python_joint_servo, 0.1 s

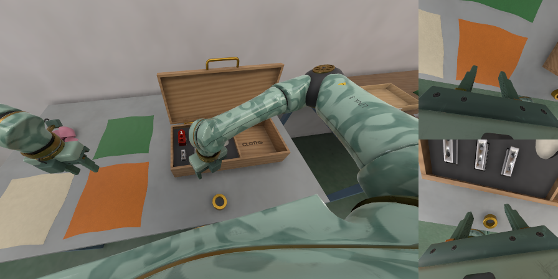R joints 86 25 -106 122 100 -94 109, 319 -67 119, 0 0 -100, 33 -94 0, 70. L joints 105 67 -115 117 -120 88 -162, 397 325 171, 0 0 -100, -10 -99 0, 49. Torso joints 388. Base. Head -14 54. Camera 120 -18 594, 56 -14 -81, -25 -97 0
right.servo_j([1.504, 0.431, -1.848, 2.130, 1.753, -1.632, 1.900])
right.gripper.move(0.070)
left.servo_j([1.827, 1.166, -2.008, 2.044, -2.088, 1.538, -2.825])
left.gripper.move(0.049)
torso.move(0.388)
base.move(0.000, 0.000, 0.000)
head.move(-0.251, 0.950)

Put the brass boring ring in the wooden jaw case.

right.servo_j([1.478, 0.453, -1.878, 2.239, 1.694, -1.651, 1.866])
right.gripper.move(0.078)
left.servo_j([1.829, 1.166, -2.008, 2.046, -2.088, 1.541, -2.824])
